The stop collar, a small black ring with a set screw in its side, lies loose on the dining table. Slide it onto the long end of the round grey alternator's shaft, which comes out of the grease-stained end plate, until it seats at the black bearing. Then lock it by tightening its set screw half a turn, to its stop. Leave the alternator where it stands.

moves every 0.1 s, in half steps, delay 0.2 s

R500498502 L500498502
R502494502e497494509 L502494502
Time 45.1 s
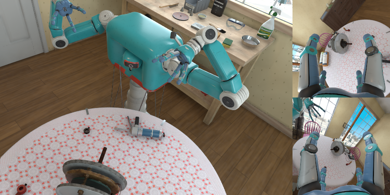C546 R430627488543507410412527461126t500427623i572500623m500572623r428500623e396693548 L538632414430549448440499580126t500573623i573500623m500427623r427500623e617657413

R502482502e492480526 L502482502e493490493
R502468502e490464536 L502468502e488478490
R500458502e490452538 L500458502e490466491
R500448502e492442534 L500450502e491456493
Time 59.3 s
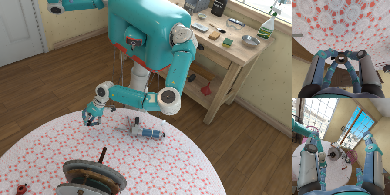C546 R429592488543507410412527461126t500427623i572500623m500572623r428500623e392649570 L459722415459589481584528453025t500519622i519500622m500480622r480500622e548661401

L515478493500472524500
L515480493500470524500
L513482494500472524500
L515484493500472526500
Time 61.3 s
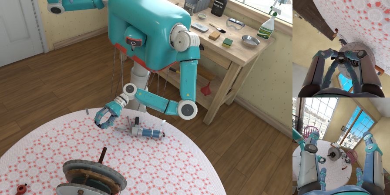C546 R430592488543508410412527461126t500427623i572500623m500572623r428500623e392649570 L475711403441533426521594526025t500519622i519500622m500480622r480500622e576693424

L516500487501476530500i479501489r521501489e502524534
L516500487501476530500i479501489r521501489
L514500487503476530500i479502489r521502489
L514500487503478530500i479502489r521502489
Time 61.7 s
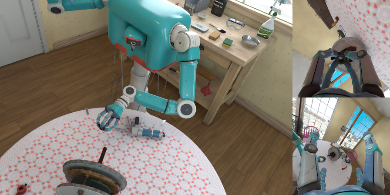C546 R430592488543508410412527461126t500427623i572500623m500572623r428500623e392649570 L478711400449522417494596529025t500519622i519500622m500480622r480500622e577699431

L516502485501478530500i479502489r521502489
L516504485501478530500i479502489r521502489
L516504485503478532500i479502489r521502489
L514504485503478532500i479502489r521502489e487510520
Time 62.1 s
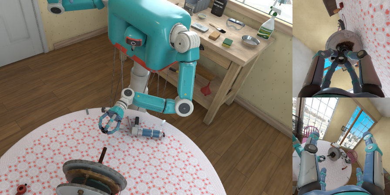C546 R430592488543508410412527461126t500427623i572500623m500572623r428500623e392649570 L482712397460513409467591527025t500519622i519500622m500480622r480500622e575703438

L514502485501478530500i479502489r521502489e485508517
L514502485501480530500i479502489r521502489
L512504486503482528500i479502489r521502489
L510504488502486524500i479502490r521502489
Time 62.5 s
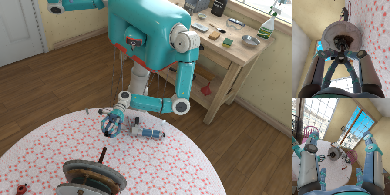C546 R429592488543508410412527461126t500427623i572500623m500572623r428500623e392649570 L485713393473506404443579521025t500519622i519500622m500480622r480500622e572705442

L507502493501490518500i479502490r521502489
Li479502489r521502489
L502496498500498502500i479502489r521502489
Li479502489r521502489
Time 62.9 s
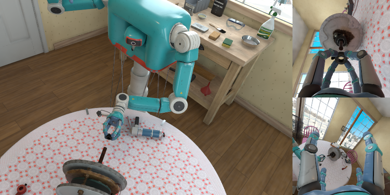C546 R429592488543508410412527461126t500427623i572500623m500572623r428500623e392649570 L486714391479504402431571517025t500519622i519500622m500480622r480500622e570706445

Li479502489r521502489
L500498500i479502489r521502489
L498498486i479502489r521502489
L495498472498502500500i479502489r521502489
L492498463498504500500i479502489r521502489
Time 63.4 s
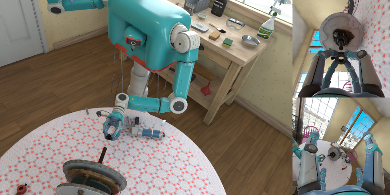C546 R430592488543507410412527461126t500427623i572500623m500572623r428500623e392649570 L486714390480504402431571517025t500519622i519500622m500480622r480500622e569706444

L493498461i479502489r521502489
L494498465i479502489r521502489
L496498474i479502489r521502489
L498498488i479502489r521502489
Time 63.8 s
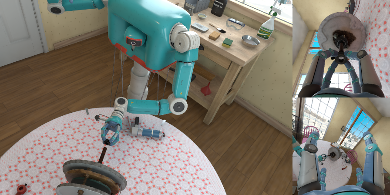C546 R430592488543508410412527461126t500427623i572500623m500572623r428500623e392649570 L485714382478503402432571518025t500519622i519500622m500480622r480500622e568704440

Li479502489r521502489
Li479502489r521502489
Li479503489r521502489
Li479503489r521503489
L500496498i479503489r521503489
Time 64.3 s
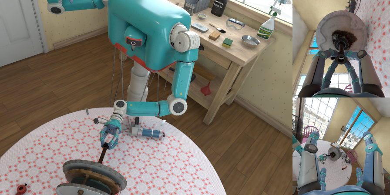C546 R429592488543508410412527461126t500427623i572500623m500572623r428500623e392649570 L484714380478504402432571518025t500519622i519500622m500480622r480500622e568704439

L499496496i479503489r521503489
L499498496i479503489r521503489
L501498496i479503489r521503489
L501496494i479503489r521503489
L499496494i479503489r521503489
